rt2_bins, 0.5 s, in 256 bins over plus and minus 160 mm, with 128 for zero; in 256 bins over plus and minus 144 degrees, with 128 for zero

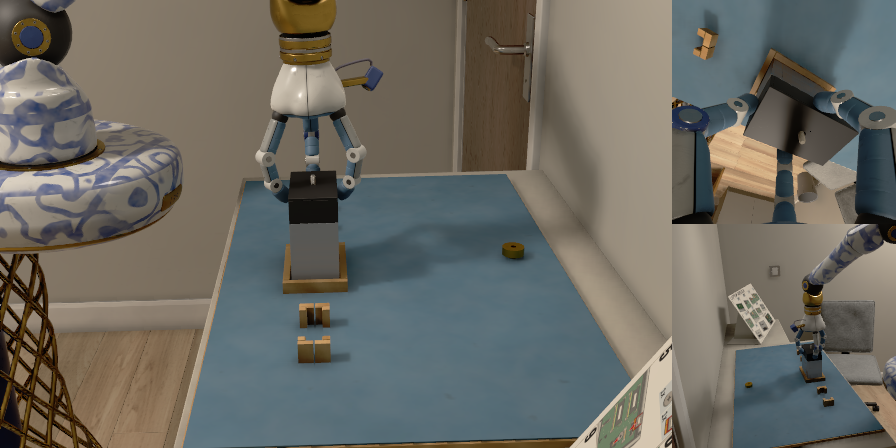R 470 -63 121, 2 -1 -100, 29 -96 1, 59, tips 0 -35 146, 34 20 146, -33 20 146. Camera 777 -1006 471, -26 89 -38, 96 28 -2

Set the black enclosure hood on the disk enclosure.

0 128 128 128 128 128 128 103 128 113 129 143 135 130 113 135 130
